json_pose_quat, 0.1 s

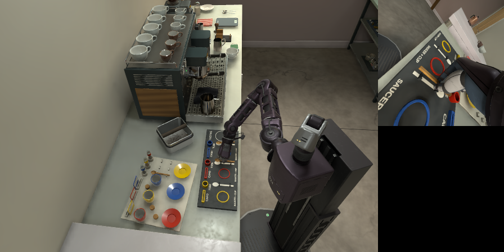R 222 -321 6, 15 -8 -99, 48 88 1, 0, tips 12 31 105, 13 47 106, 5 37 57, -8 34 51, -18 34 46. Base. Camera 539 436 1208, -12 -66 -74, -96 27 -8
{"arm": {"position": [0.222, -0.321, 0.006], "rotation": [0.085, 0.245, 0.966, -0.018], "gripper": 0.000, "thumb": [0.012, 0.031, 0.105], "index": [0.013, 0.047, 0.106], "middle": [0.005, 0.037, 0.057], "ring": [-0.008, 0.034, 0.051], "little": [-0.018, 0.034, 0.046]}, "base": [0.000, 0.000, 0.000]}

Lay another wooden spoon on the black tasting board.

{"arm": {"position": [0.224, -0.321, 0.006], "thumb": [0.014, 0.040, 0.103], "index": [0.015, 0.038, 0.104]}}
